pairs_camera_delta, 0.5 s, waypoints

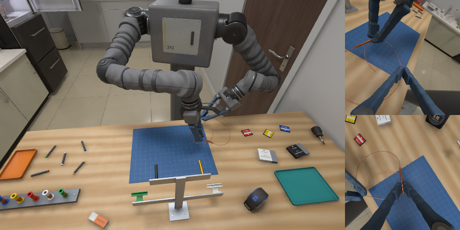R 109 89 684, 25 75 61, -28 66 -70, 5. L 147 10 784, -72 59 37, -39 -79 48, 0. Camera 1462, 1 -73 -69

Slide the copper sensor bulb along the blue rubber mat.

R: position x=-29 y=+5 z=-5 rotation rx=+0.1 ry=-11.0 rz=-10.4 grip=-5 | L: position x=-3 y=-12 z=+12 rotation rx=-0.1 ry=+6.8 rz=+6.3
